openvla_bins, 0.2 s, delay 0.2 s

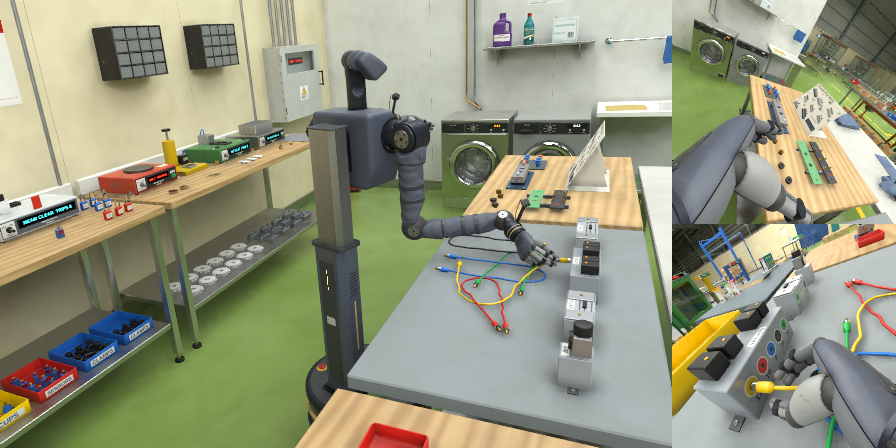R 707 113 1725, 82 53 -21, -42 32 -85, 22, tips 14 29 125, 23 65 126, 6 65 125, -10 40 66, -21 39 60. L 394 -405 2265, 87 46 -17, -36 35 -87, 96, tips 15 12 123, 21 -106 124, 4 -106 125, -13 -107 122, -28 -104 102. Base. Camera 778, -8 -94 -33

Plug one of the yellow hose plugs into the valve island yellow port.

128 129 128 128 128 128 15 128 130 128 128 125 128 128 125 128 128 128 128 128 128 128 128 128 128 128 128 128 255 128 128 128 128 128 128 128 128 128 128 128 128 128 128 128 128 128 128
